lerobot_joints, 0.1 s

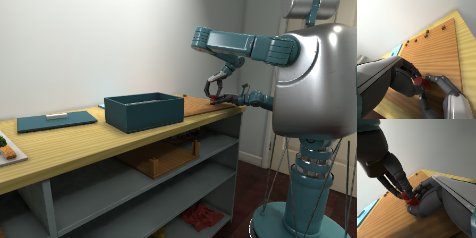R joints 25 -2 -58 100 -41 -44 130, 495 158 829, 41 88 -24, 91 -42 0, 26, tips 15 25 124, 24 67 125, 6 67 125. L joints 114 29 -109 119 66 -100 137, 497 165 862, 0 0 -100, -67 -74 0, 21, tips 16 -30 124, 24 -66 125, 7 -65 125. Torso joints 198. Base. Camera -412 1042 1068, 79 -56 -27, -57 -82 2
{"right_j1.pos": 25.2, "right_j2.pos": -1.5, "right_j3.pos": -57.8, "right_j4.pos": 100.3, "right_j5.pos": -41.0, "right_j6.pos": -43.8, "right_j7.pos": 130.2, "right_grip.pos": 27, "right_thumb_x.pos": 15.3, "right_thumb_y.pos": 25.4, "right_thumb_z.pos": 124.1, "right_index_x.pos": 24.0, "right_index_y.pos": 66.9, "right_index_z.pos": 125.5, "right_middle_x.pos": 6.3, "right_middle_y.pos": 66.7, "right_middle_z.pos": 125.4, "left_j1.pos": 113.9, "left_j2.pos": 28.9, "left_j3.pos": -109.5, "left_j4.pos": 118.5, "left_j5.pos": 66.1, "left_j6.pos": -100.4, "left_j7.pos": 137.0, "left_grip.pos": 21, "left_thumb_x.pos": 15.7, "left_thumb_y.pos": -29.9, "left_thumb_z.pos": 124.0, "left_index_x.pos": 23.6, "left_index_y.pos": -65.6, "left_index_z.pos": 125.2, "left_middle_x.pos": 6.6, "left_middle_y.pos": -65.2, "left_middle_z.pos": 124.8, "t1.pos": 198.5, "forward.pos": 0.0, "left.pos": 0.0, "turn_left.pos": 0.0}

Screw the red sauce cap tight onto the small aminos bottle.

{"right_j1.pos": 25.2, "right_j2.pos": -1.5, "right_j3.pos": -57.8, "right_j4.pos": 100.3, "right_j5.pos": -41.0, "right_j6.pos": -43.8, "right_j7.pos": 130.2, "right_grip.pos": 10, "right_thumb_x.pos": 16.9, "right_thumb_y.pos": 42.5, "right_thumb_z.pos": 120.2, "right_index_x.pos": 23.0, "right_index_y.pos": 57.9, "right_index_z.pos": 123.0, "right_middle_x.pos": 6.3, "right_middle_y.pos": 58.6, "right_middle_z.pos": 122.9, "left_j1.pos": 117.1, "left_j2.pos": 37.4, "left_j3.pos": -113.5, "left_j4.pos": 126.7, "left_j5.pos": 55.5, "left_j6.pos": -86.3, "left_j7.pos": 116.3, "left_grip.pos": 3, "left_thumb_x.pos": 18.7, "left_thumb_y.pos": -60.8, "left_thumb_z.pos": 111.0, "left_index_x.pos": 21.7, "left_index_y.pos": -49.9, "left_index_z.pos": 119.3, "left_middle_x.pos": 5.5, "left_middle_y.pos": -50.2, "left_middle_z.pos": 118.3, "t1.pos": 198.4, "forward.pos": 0.0, "left.pos": 0.2, "turn_left.pos": 0.0}
